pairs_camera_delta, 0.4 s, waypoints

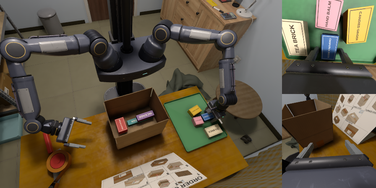R -274 202 751, 87 31 38, -7 85 -53, 108. L 453 145 1002, -7 52 85, -33 -82 47, 70. Base. Camera 918, 7 -52 -85

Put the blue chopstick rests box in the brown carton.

R: position x=+0 y=-1 z=+0 | L: position x=+0 y=+0 z=+0 rotation rx=+0.0 ry=-0.1 rz=-0.1 grip=-3 | base forward=+0 left=+0 turn_left=+0.0
